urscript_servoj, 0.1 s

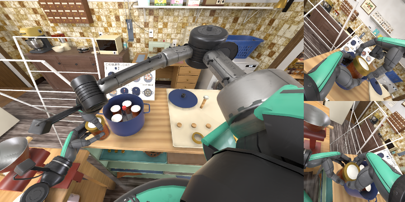R joints 103 31 -101 124 58 -73 81, 394 23 265, 3 -3 -100, 94 34 2, 61, tips 15 6 124, 24 83 125, 6 82 125, -10 43 56, -22 42 51. L joints -17 23 -13 126 67 -27 37, 391 24 224, 14 -98 -13, -99 -14 -1, 56, tips 14 -12 124, 21 -83 125, 4 -84 126, -13 -84 122, -28 -79 109. Torso joints 395. Base. Head -32 42. Camera 77 -44 599, 62 -39 -68, -52 -85 1
servoj([1.8010, 0.5353, -1.7633, 2.1619, 1.0112, -1.2707, 1.4066]) # right
rq_move(93) # right
set_thumb([0.015, 0.006, 0.124]) # right
set_index([0.024, 0.083, 0.125]) # right
set_middle([0.006, 0.082, 0.125]) # right
set_ring([-0.010, 0.043, 0.056]) # right
set_little([-0.022, 0.042, 0.051]) # right
servoj([-0.2980, 0.3985, -0.2313, 2.2065, 1.1631, -0.4699, 0.6431]) # left
rq_move(106) # left
set_thumb([0.014, -0.012, 0.124]) # left
set_index([0.021, -0.083, 0.125]) # left
set_middle([0.004, -0.084, 0.126]) # left
set_ring([-0.013, -0.084, 0.122]) # left
set_little([-0.028, -0.079, 0.109]) # left
set_torso([0.395])
set_base([0.000, 0.000, 0.0000])
set_head([-0.5501, 0.7388])

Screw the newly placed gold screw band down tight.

servoj([1.8032, 0.3675, -1.7530, 2.0795, 1.0506, -1.5768, 1.8292]) # right
rq_move(132) # right
set_thumb([0.018, 0.043, 0.118]) # right
set_index([0.022, 0.064, 0.123]) # right
set_middle([0.006, 0.066, 0.121]) # right
set_ring([-0.010, 0.042, 0.056]) # right
set_little([-0.021, 0.041, 0.051]) # right
servoj([-0.3016, 0.3969, -0.2322, 2.2089, 1.1626, -0.4697, 0.6457]) # left
rq_move(145) # left
set_thumb([0.019, -0.056, 0.111]) # left
set_index([0.020, -0.058, 0.121]) # left
set_middle([0.005, -0.067, 0.122]) # left
set_ring([-0.013, -0.076, 0.121]) # left
set_little([-0.029, -0.077, 0.109]) # left
